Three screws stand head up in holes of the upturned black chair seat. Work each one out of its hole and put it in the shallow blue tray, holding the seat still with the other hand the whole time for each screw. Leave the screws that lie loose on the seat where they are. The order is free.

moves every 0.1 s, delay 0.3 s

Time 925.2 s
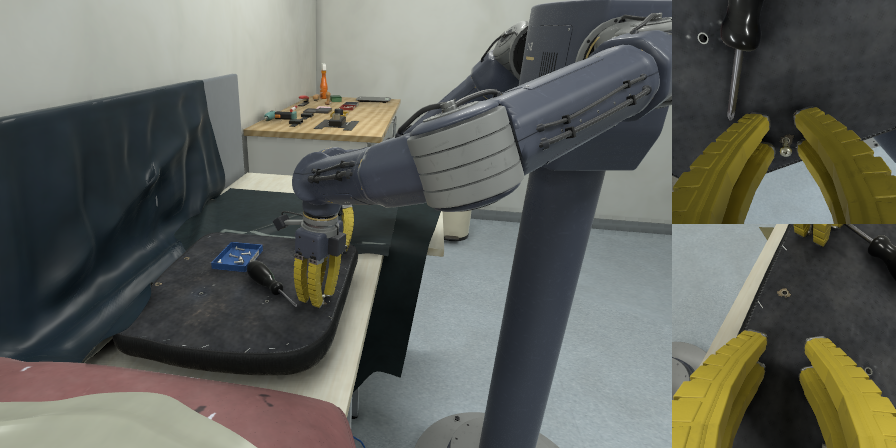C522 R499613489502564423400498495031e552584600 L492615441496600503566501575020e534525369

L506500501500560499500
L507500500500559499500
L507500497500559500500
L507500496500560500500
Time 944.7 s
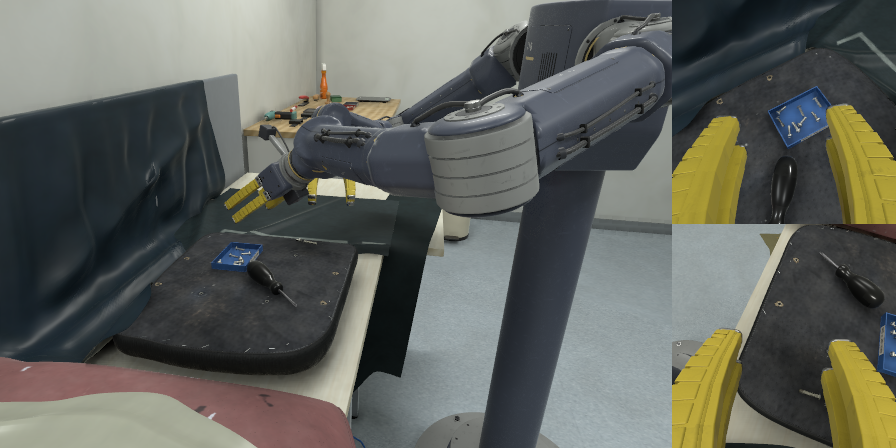C522 R498587503502564423400498496071e548571613 L457577464435561545557500582071e538526364

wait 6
R500499500
hold
hold
hold
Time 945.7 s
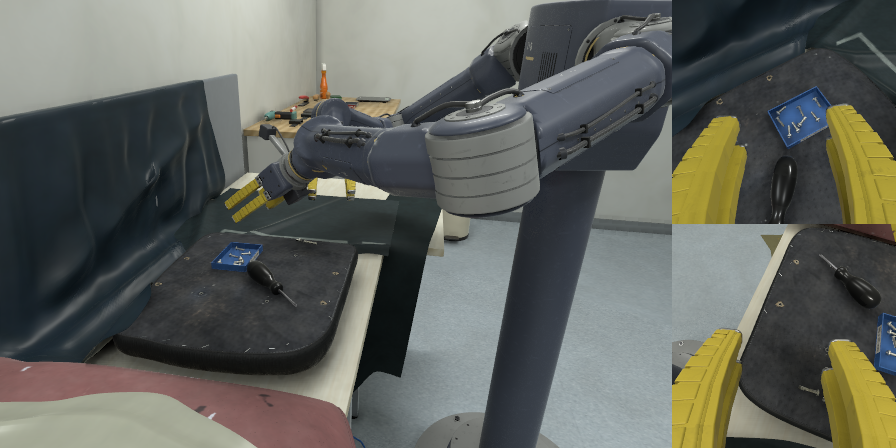C522 R498585504503564423400499495071e548570614 L457577464435562545557500582071e538526364

hold
hold
hold
hold
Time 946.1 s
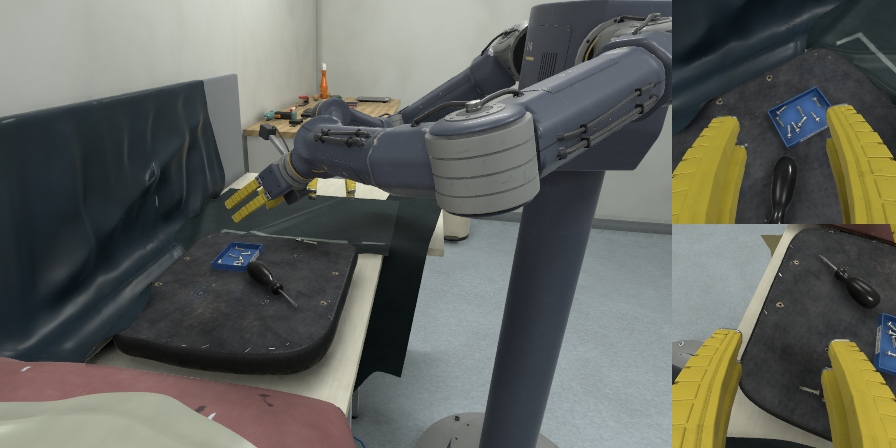C522 R498585504503564423400499495071e548570614 L457577464435562545557500582071e538526364

hold
hold
hold
hold
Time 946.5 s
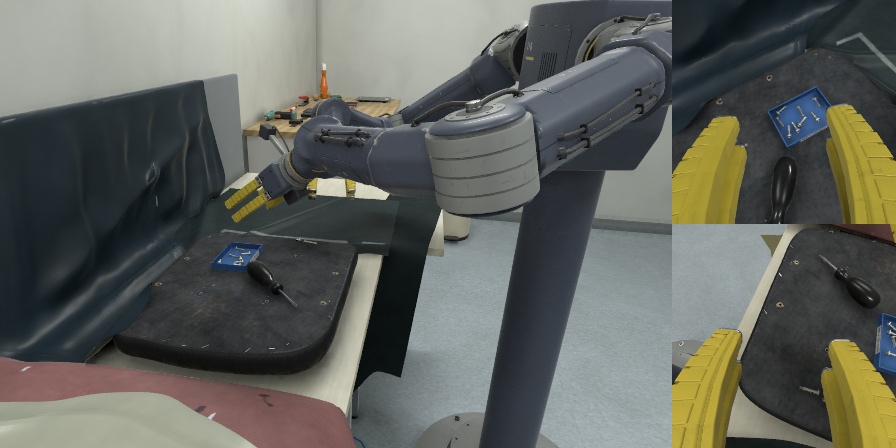C522 R498585504503564423400499495071e548570614 L457577464435562545557500582071e538526364

done
